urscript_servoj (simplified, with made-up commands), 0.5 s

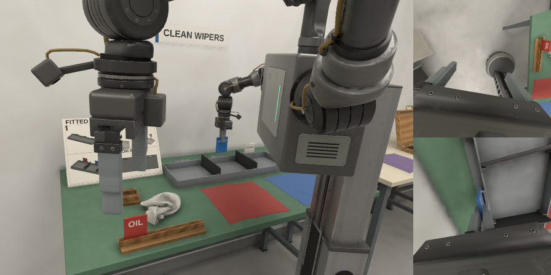R joints 85 103 -108 93 -68 0 -129, 217 -705 131, 0 0 -100, -47 88 0, 5. L joints -16 135 16 118 -62 34 139, 408 451 419, 0 0 -100, 0 -100 0, 110. Torso joints 845. Base. Camera 311 787 583, -1 -96 -28, -100 -1 6
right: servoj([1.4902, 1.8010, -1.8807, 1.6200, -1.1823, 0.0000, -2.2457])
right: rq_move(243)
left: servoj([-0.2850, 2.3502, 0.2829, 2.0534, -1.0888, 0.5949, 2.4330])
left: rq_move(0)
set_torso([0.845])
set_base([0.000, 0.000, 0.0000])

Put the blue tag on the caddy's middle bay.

right: servoj([1.5235, 1.8633, -1.9440, 1.6138, -1.0364, 0.0993, -2.3051])
right: rq_move(254)
left: servoj([-0.2819, 2.3487, 0.2818, 2.0562, -1.0898, 0.5941, 2.4334])
set_base([0.000, 0.000, 0.0005])
